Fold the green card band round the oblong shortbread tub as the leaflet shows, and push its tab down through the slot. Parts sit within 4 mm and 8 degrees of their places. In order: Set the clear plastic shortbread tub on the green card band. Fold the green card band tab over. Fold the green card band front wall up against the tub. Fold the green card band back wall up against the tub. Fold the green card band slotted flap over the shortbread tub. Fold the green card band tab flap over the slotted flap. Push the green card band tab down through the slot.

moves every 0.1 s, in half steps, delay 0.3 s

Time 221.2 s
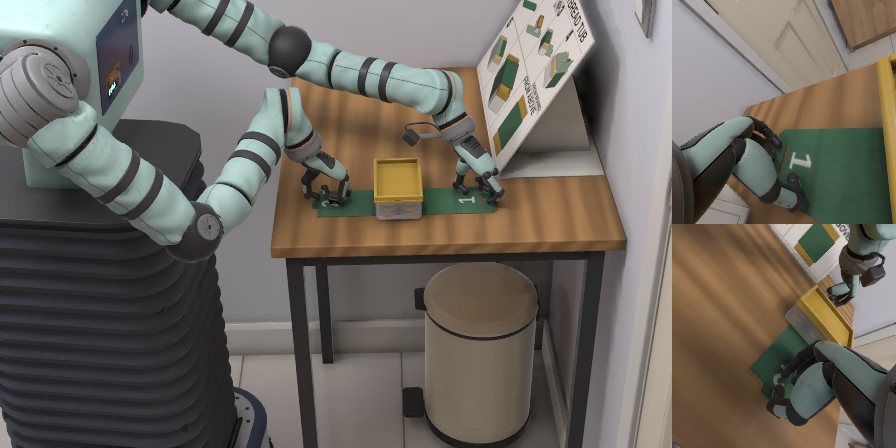C535 R481767642481598500598519499005t515527590i515552593m505536563e435733576 L548768642501600499424501566025t513487590i513435591m505463563e467717691

R506506499
Rt500499500
Ri499502502 Lt501503502i499493503
Rt500499501i499503502
R501504498 L497518500
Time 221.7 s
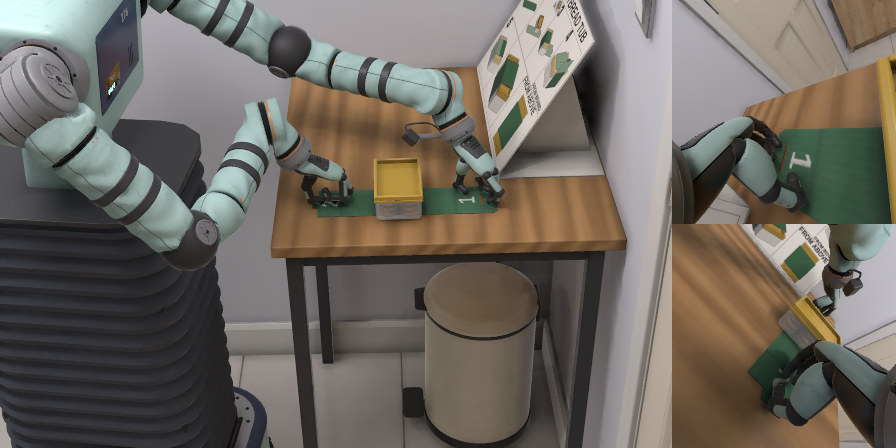C535 R483768642499600500600501499004t515527590i515551590m505536563e434734573 L548768642501600499424501566025t513486590i513435591m505463563e467717691

L497510500
R501502498498500499500i499504502 L497500500
R500492500498500496500i499504503 L499492502i499493503
R497480500500498493500e504496495 L500484503502498501500
R492474507500488493500e510490490 L504482511502492501500t500500499
R488476513499478494500i500499499e517486487 L506484519502488501500t499498498i500503498
R483486520500470497500t500501500i501498499e521482485 L507488525502486501500i501506497
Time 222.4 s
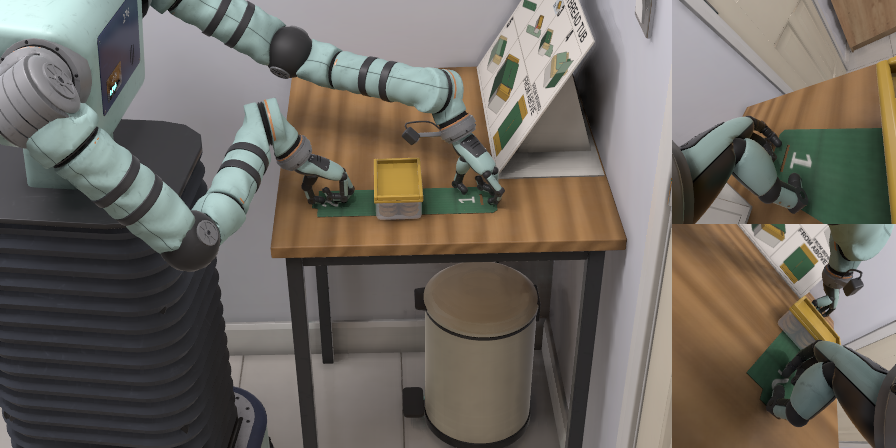C535 R483768642501600500600499499006t515526590i515553592m505536563e434734573 L548767642500600500424500566029t514488592i513431593m505463563e467718692

R486494522499466502500i501498499e525478483 L510492527502486504500
R489500522499464504500 L513494529502484504500i501503499
R491500523500464503500i500499499 L513494527502484501500
R488500523500462503500 L505494516i500501500
R489500522499466504500
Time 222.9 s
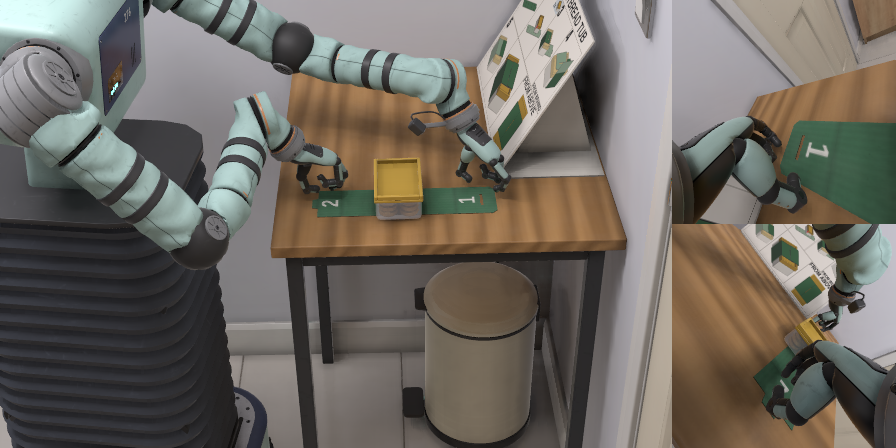C535 R481764647505600500598495520006t515526591i515553592m505536563e438730570 L551764648498600501418498557026t513487590i513433592m505463563e468716694

R492498514500478503500
hold
hold
hold
hold
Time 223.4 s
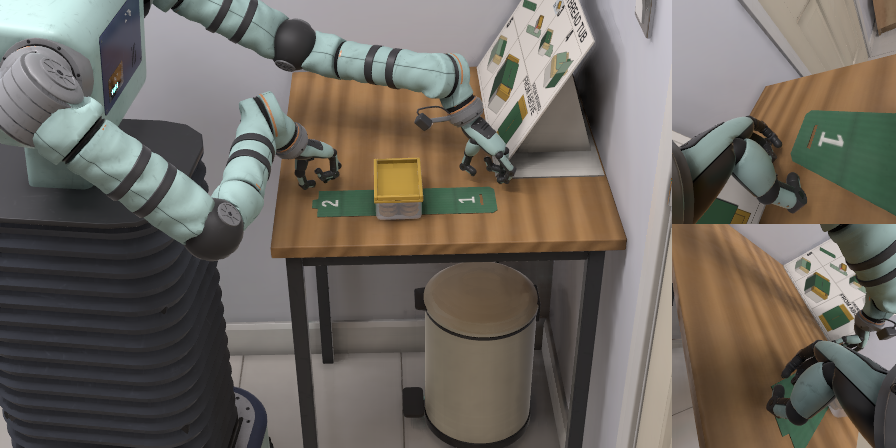C535 R479764653502600500587498549005t515527591i515553592m505536563e443725568 L553764652497600501414497551025t513487590i513434591m505463563e468716695

R496498489501514498500 L489498482500510500500
R491498481501526496500 L480500463500520497500
R491498478502532494500e476522502 L476498455498522496500
R491498478502532494500 L476500458497520498500
R491498478500530493500 L485508474497514498500
